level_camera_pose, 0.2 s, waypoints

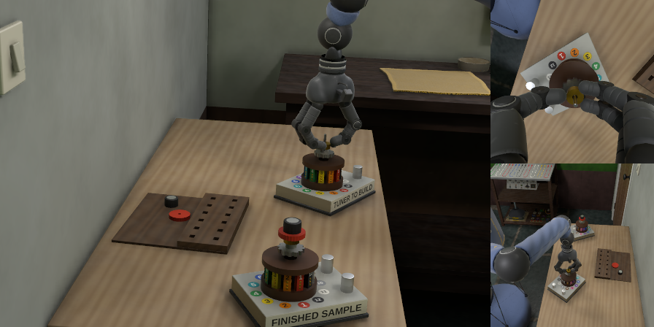R 209 587 1790, 0 100 0, -95 0 -32, 19, tips 0 -20 158, 15 19 160, -15 24 161. Base. Camera 718, 1 33 94, 100 -4 0
R552647697500600500405500468019t500500500i500500500m500500500 B500500500

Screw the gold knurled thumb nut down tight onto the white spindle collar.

R552647698500600500405500469022t500499500i500503500m500501500
